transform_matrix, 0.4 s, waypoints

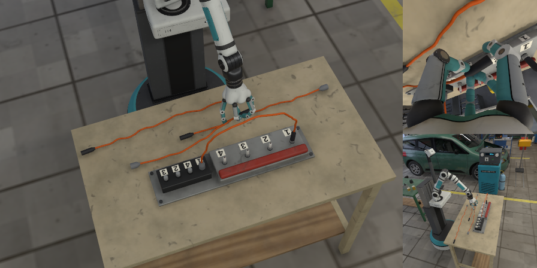R 602 116 893, 33 5 -94, 93 15 34, 13, tips 0 -14 133, 49 -16 151, 9 14 132, -7 12 132, -58 -19 154. Base. Camera 1724 -279 2618, -53 11 -84, 27 96 -4
matrix: -0.156 0.930 0.331 0.602 0.988 0.147 0.053 0.116 0.001 0.336 -0.942 0.893; gripper: 0.013; thumb: 0.000 -0.014 0.133; index: 0.049 -0.016 0.151; middle: 0.009 0.014 0.132; ring: -0.007 0.012 0.132; little: -0.058 -0.019 0.154
base: 0.000 0.000 0.000

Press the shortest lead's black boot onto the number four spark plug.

matrix: -0.237 0.654 0.718 0.609 0.967 0.231 0.109 0.098 -0.095 0.720 -0.687 0.926; gripper: 0.000; thumb: 0.000 -0.005 0.126; index: 0.050 -0.016 0.151; middle: 0.005 0.007 0.127; ring: -0.002 0.004 0.126
